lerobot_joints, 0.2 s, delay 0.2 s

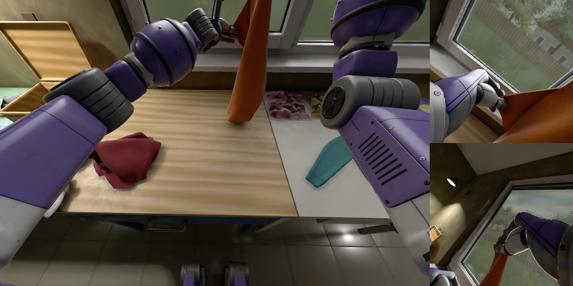R joints 102 12 2 61 73 -63 -41, 724 -123 1314, 58 64 -50, 34 37 87, 0, tips 13 39 125, 20 51 126, 4 53 127, -12 45 120. L joints 106 9 -67 57 25 -35 123, 788 -70 1130, 50 -81 -31, -85 -53 0, 0, tips 17 -42 126, 23 -56 127, 3 -51 126, -13 -47 122. Torso joints 421. Base. Head 0 53. Camera 165 0 1294, 61 0 -79, 0 -100 0
{"right_j1.pos": 102.1, "right_j2.pos": 11.7, "right_j3.pos": 1.5, "right_j4.pos": 60.7, "right_j5.pos": 72.6, "right_j6.pos": -63.1, "right_j7.pos": -41.1, "right_grip.pos": 0, "right_thumb_x.pos": 13.0, "right_thumb_y.pos": 39.3, "right_thumb_z.pos": 125.5, "right_index_x.pos": 20.2, "right_index_y.pos": 50.5, "right_index_z.pos": 125.5, "right_middle_x.pos": 3.9, "right_middle_y.pos": 52.6, "right_middle_z.pos": 126.6, "right_ring_x.pos": -12.4, "right_ring_y.pos": 44.8, "right_ring_z.pos": 120.1, "left_j1.pos": 105.6, "left_j2.pos": 8.9, "left_j3.pos": -67.3, "left_j4.pos": 57.1, "left_j5.pos": 25.5, "left_j6.pos": -34.9, "left_j7.pos": 123.2, "left_grip.pos": 0, "left_thumb_x.pos": 16.6, "left_thumb_y.pos": -42.4, "left_thumb_z.pos": 125.8, "left_index_x.pos": 22.7, "left_index_y.pos": -56.2, "left_index_z.pos": 127.0, "left_middle_x.pos": 3.0, "left_middle_y.pos": -51.3, "left_middle_z.pos": 126.2, "left_ring_x.pos": -12.9, "left_ring_y.pos": -46.6, "left_ring_z.pos": 122.0, "t1.pos": 420.9, "forward.pos": 0.0, "left.pos": 0.0, "turn_left.pos": 0.0, "pan.pos": 0.0, "tilt.pos": 52.6}

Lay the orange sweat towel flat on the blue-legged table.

{"right_j1.pos": 103.0, "right_j2.pos": 13.3, "right_j3.pos": -2.0, "right_j4.pos": 59.2, "right_j5.pos": 75.8, "right_j6.pos": -60.9, "right_j7.pos": -41.2, "right_grip.pos": 0, "right_thumb_x.pos": 16.4, "right_thumb_y.pos": 62.3, "right_thumb_z.pos": 116.9, "right_index_x.pos": 19.5, "right_index_y.pos": 39.2, "right_index_z.pos": 120.9, "right_middle_x.pos": 4.7, "right_middle_y.pos": 45.2, "right_middle_z.pos": 123.1, "right_ring_x.pos": -12.4, "right_ring_y.pos": 44.8, "right_ring_z.pos": 120.1, "left_j1.pos": 109.3, "left_j2.pos": 15.0, "left_j3.pos": -68.6, "left_j4.pos": 62.0, "left_j5.pos": 35.5, "left_j6.pos": -40.8, "left_j7.pos": 115.1, "left_grip.pos": 0, "left_thumb_x.pos": 17.6, "left_thumb_y.pos": -70.5, "left_thumb_z.pos": 114.3, "left_index_x.pos": 19.6, "left_index_y.pos": -38.5, "left_index_z.pos": 120.4, "left_middle_x.pos": 4.4, "left_middle_y.pos": -42.4, "left_middle_z.pos": 121.5, "left_ring_x.pos": -12.9, "left_ring_y.pos": -46.5, "left_ring_z.pos": 122.0, "t1.pos": 421.1, "forward.pos": 0.0, "left.pos": 0.1, "turn_left.pos": 0.0, "pan.pos": 0.0, "tilt.pos": 52.6}
